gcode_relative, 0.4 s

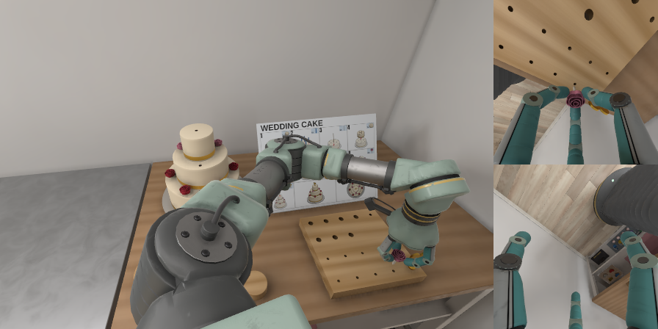R 386 -353 358, 0 0 -100, 0 100 0, 142, tips 0 -82 147, 71 41 147, -71 41 147. L 502 257 102, 14 -1 -99, 61 79 7, 24, tips 0 19 146, 17 -10 146, -18 -11 146. Base. Head 70 37. Camera 55 81 612, 27 75 -60, 94 -34 0

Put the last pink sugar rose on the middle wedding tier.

T1 G91 G1 X-0.2 Y0.5 Z0.2
T2 G91 G1 X-60.0 Y59.0 Z32.6 A0.0 B-0.2 C13.9 S9.5
